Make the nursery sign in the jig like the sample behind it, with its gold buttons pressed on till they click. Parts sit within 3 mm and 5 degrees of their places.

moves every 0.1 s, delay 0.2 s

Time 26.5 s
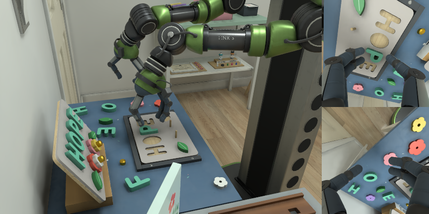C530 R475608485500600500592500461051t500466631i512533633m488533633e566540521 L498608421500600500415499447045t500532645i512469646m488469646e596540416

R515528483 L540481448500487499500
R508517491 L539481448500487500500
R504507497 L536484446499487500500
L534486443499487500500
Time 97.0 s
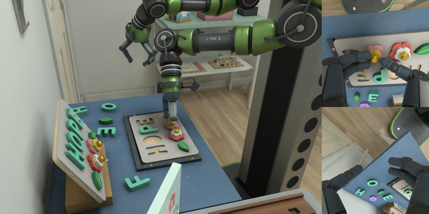C530 R483597503500600500590500457050t500466631i512533632m488533632e580537524 L511617435500600500507500400016t500517629i512484631m488484631e587539420

L501497500
hold
hold
L501499500
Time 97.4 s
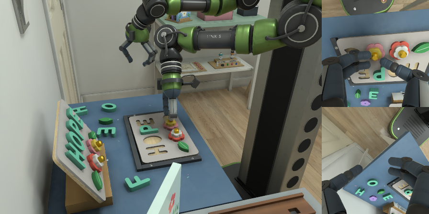C530 R483597503500600500590500457050t500466631i512533632m488533632e580538524 L511615435500600500507500400016t500517629i512484631m488484631e588539420

Lt500496500i500505500m500504500
Lt500495500m500505500
Lt500495500i500506500m500505500
Lt500495500i500506500m500505500
Lt500495500i500506500m500505500
Lt500495500i500506500m500505500
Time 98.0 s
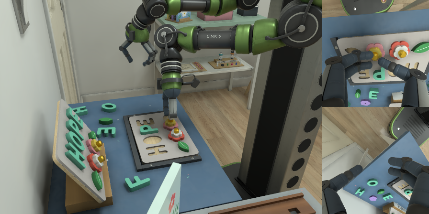C530 R483597503500600500590500457050t500466631i512533632m488533632e580538524 L511615435500600500507500400007t500513630i512488631m488488631e588539420

L501500500t500495500m500505500
L501502500t500496498i500503498m500503498
L501505500t500491494i500507495m500507496
L501509500t500487490i500511493m500510494
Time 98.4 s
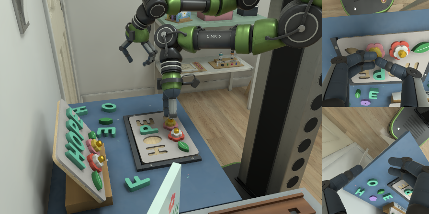C530 R483597503500600500590500457050t500466631i512533632m488533632e580537524 L511615435500600500507500400000t500507630i512495631m488494631e588539420

L501511500t500491494i500508496m500507496
L502513500t500498499i500503499m500503499
L502516500
L502518500t500494497i500507497m500506497
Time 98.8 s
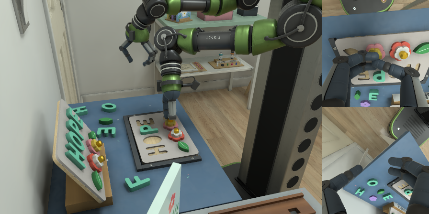C530 R483596503500600500590500457050t500466631i512533632m488533632e580537524 L511617435500600500507500400000t500502625i512498629m488497628e587539420

L501518500t500491495i500509496m500509495
Lt500491496
Li500508498
Lt500492498m500507497
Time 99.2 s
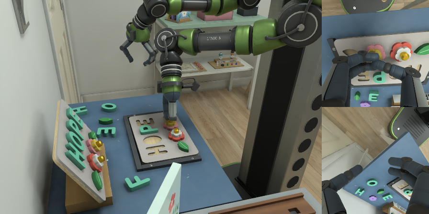C530 R484596503500600500590500457050t500466631i512533632m488533632e580537524 L511618435499600500507500400000t500502622i512499626m488498627e587539421

L502516499
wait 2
L502511499
L502506499
L502502499
L501499499
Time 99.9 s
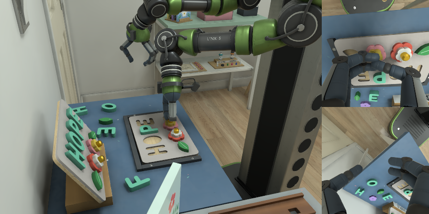C530 R484596503500600500590500457050t500466631i512533632m488533632e580537524 L511618435499600501507501400000t500501622i512499625m488498627e587539421

L501495500
L501492500
L501492500
Lt500495497i500506497m500505497
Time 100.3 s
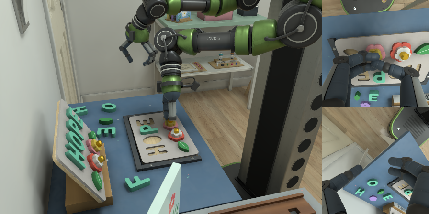C530 R483597503500600500590500457050t500466631i512533632m488533632e580538524 L511617435500600500507500400000t500501624i512499628m488498628e587540420

Lt500495497
Lt500495498i500505497m500505497
Li500505497
Lt500496498i500504498m500504498
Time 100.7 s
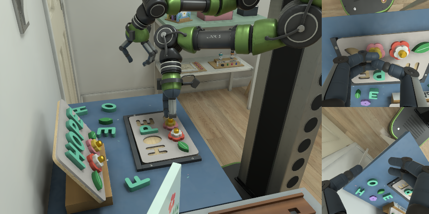C530 R483596503500600500590500457050t500466631i512533632m488533632e580538524 L511615435500600500507500400000t500502626i512498629m488498630e588539420

Lt500497499i500503498m500503498
Lt500499500i500501499m500501499
Lt500502501i500499500m500499500
Lt500503502i500499501m500499501
Lt500503502i500499501m500499501
Lt500502501m500499500
Lt500502501
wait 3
Lt500505501i500495500m500497500
Lt500511501i500490500m500491500
Lt500513501i500488500m500489500
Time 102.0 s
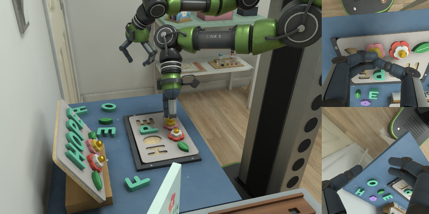C530 R483596503500600500590500457050t500466631i512533632m488533632e580537524 L511615435500600500507500400000t500505628i512496631m488495631e588539420

hold
hold
L502501500t500501500
L502505499t500499501i500501500
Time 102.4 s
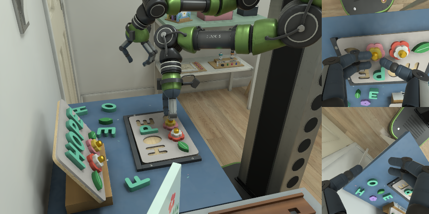C530 R483597503500600500590500457050t500466631i512533632m488533632e580537524 L511615435500600500507500400016t500518629i512484631m488485631e588539420

L502508499i500501500
L501509499t500499500
L501507500
hold
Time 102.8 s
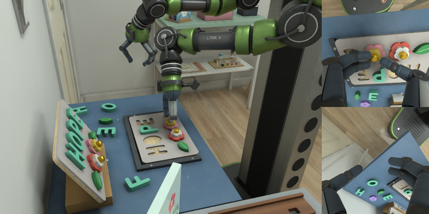C530 R483597503500600500590500457050t500466631i512533632m488533632e580538524 L511617435500600500507500400016t500517630i512484631m488484631e588539420

hold
L501500500
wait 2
Lt500495500i500505500m500505500
hold
Lt500495500i500505500m500505500
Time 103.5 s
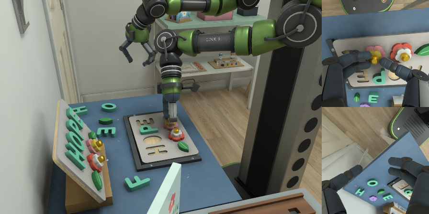C530 R483597503500600500590500457050t500466631i512533632m488533632e580537524 L511619435500600500507500400015t500517629i512484631m488484631e587539421

Lt500501500i500505500m500505500
Lt500501500i500500499m500505500
Lt500498499i500501499m500501499
hold
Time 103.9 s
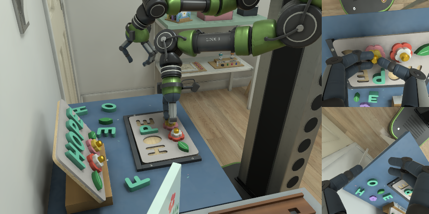C530 R483597503500600500590500457050t500466631i512533632m488533632e580537524 L511619435500600500507500400007t500513630i512489631m488489631e587539421

L501499499m500499499
L501498500
L501497500
hold
hold
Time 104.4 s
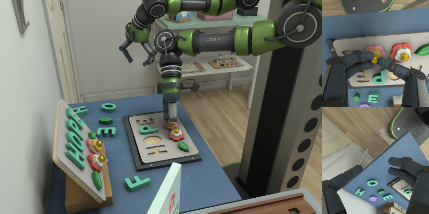C530 R483597503500600500590500457050t500466631i512533632m488533632e580538524 L511618435500600500507500400006t500513629i512489631m488489631e587539420

hold
L501499500
Rt500497503i500503503m500503503
Rt500486511i500514511m500514511
Rt500471515i500528515m500528515 Lm500501500
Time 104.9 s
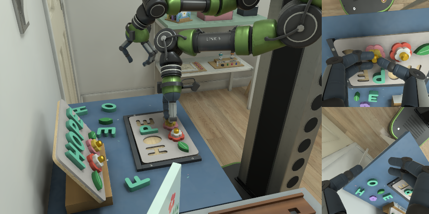C530 R483597503500600500590500457050t500466631i512533632m488533632e580538524 L511618435500600500507500400005t500512629i512489631m488489630e587539420

Rt500469511i500530511m500530511
Rt500476504i500524504m500524504
hold
Rt500494499i500506499m500507499
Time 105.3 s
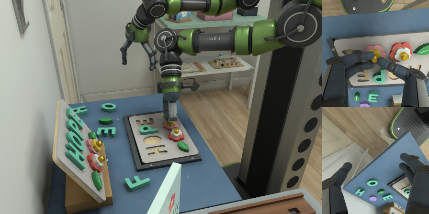C530 R483597503500600500590500457113t500434646i512564647m488564647e580537524 L511618435500600500507500400005t500512629i512489630m488490631e587539420

hold
Rt500500499i500499500m500499500
Rt500510500i500490500m500489500 L501499500
Rt500512500i500488500m500488500 Lt500501500i500499500m500499500
Rt500511500i500489500m500489500 Lt500502500i500498500m500498500
Rt500511500i500489500m500489500 Lt500504500i500496500m500496500
